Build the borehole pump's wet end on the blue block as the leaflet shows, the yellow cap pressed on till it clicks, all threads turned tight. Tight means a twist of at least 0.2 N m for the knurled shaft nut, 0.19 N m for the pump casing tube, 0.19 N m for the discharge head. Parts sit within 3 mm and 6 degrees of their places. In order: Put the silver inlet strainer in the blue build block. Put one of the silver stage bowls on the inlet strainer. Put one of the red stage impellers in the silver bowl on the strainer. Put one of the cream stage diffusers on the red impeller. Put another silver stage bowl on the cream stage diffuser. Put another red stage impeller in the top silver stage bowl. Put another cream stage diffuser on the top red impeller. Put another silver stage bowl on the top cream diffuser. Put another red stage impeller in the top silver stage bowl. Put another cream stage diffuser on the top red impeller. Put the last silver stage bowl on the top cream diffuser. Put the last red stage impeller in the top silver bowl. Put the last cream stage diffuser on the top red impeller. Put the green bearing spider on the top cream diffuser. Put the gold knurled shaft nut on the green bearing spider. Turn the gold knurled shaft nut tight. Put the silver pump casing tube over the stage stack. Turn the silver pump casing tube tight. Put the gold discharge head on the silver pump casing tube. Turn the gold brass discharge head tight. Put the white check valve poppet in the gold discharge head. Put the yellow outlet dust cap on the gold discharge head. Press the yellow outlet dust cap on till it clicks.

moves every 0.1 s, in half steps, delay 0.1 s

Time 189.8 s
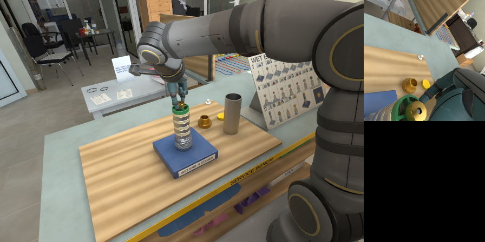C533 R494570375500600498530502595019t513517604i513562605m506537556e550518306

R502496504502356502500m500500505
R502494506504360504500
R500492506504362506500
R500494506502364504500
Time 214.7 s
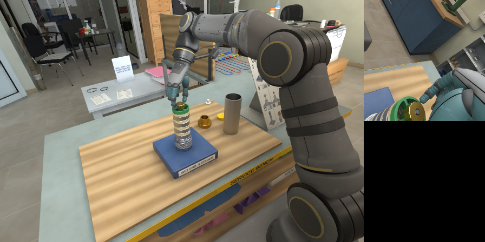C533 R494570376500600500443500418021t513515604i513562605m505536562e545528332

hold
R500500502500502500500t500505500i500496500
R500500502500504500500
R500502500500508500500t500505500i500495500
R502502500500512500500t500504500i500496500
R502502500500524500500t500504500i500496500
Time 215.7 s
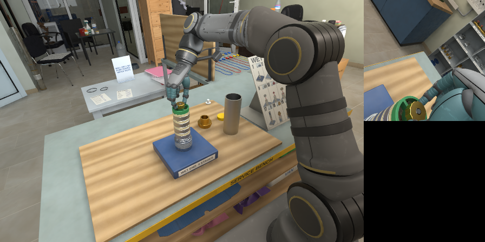C533 R494571376501600500426500432013t513521604i513557605m505536562e547525327

R502498500500644502500i502484495m500500497
R502498500500646502500t504518495m500500497
R502498500502648500500
R502500500502646500500m500500497
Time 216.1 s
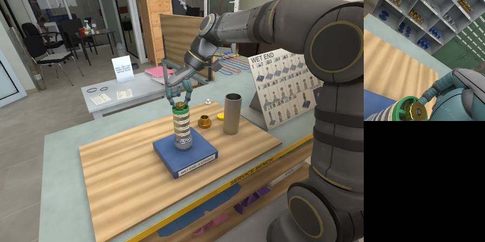C533 R494571376501600499400501502010t511523604i514555605m505536558e553518308

R502498500502644500500t505517495i501484494e510498412
R500498500502640502500
R500500500502638502500m500500498
R498500500502638500500
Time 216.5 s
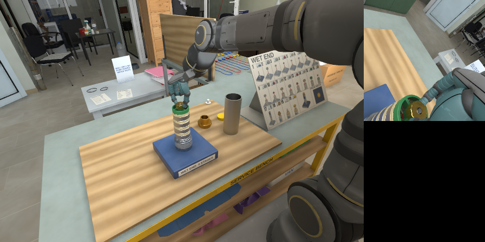C533 R494571376501600498432502573009t512524604i512556605m506536556e556517294

R498500500502642498500
R498500502504646498500t503515495m500501499
R500498502506650498500
R500496504506652500500
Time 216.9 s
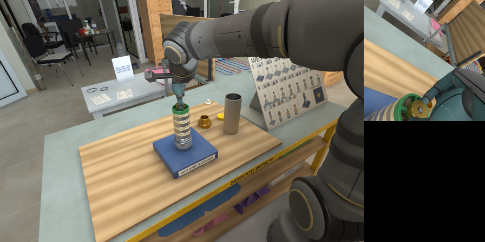C533 R494571375500600497503503600009t512525604i512557605m506537554e552517296

R500496504504650500500
R500498504504618498500
R502500502502574496500i503481494m500501499
hold
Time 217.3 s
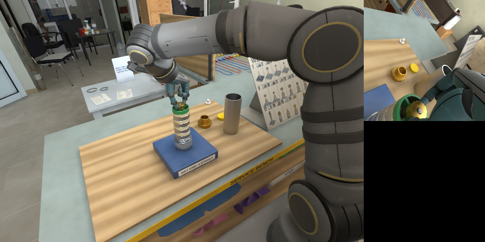C533 R494571376498600499573502568010t512524604i512556605m506537553e546522319

hold
hold
hold
R500498500500496500500t503511497i502489497
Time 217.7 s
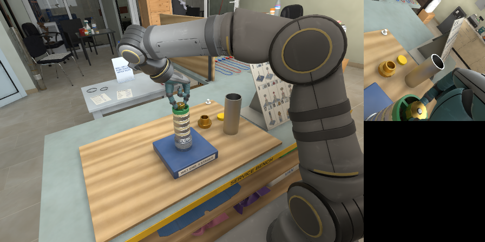C533 R494571376500600500582500557010t512524604i513555605m506538552e544524323

R500496502500490500500t501503500i501497500
R500496502500476500500t500499500i500501500e516492489
R500496502500460500500t500499500i500501500
R502496500500430500500t500498500i500501500
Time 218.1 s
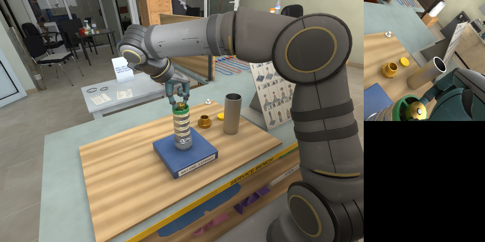C533 R494571376500600500578500563013t512522604i513557605m506538552e545523322

R502496500500400500500t500498500i500502500
R502498498500380500500t500495500i500504500m500499502
R502502500500372500500t501495500i500505500m500499506
R500502502500368500500t501496500i500503500m500498506
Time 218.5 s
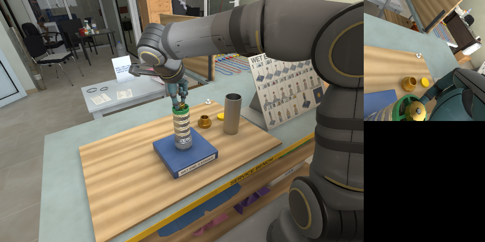C533 R494571375500600499535501594017t512519604i513561605m506538553e551518308

R500498504502368502500m500499506
R500492506504368502500m500500505
R502492506504368504500
R500494506504366504500
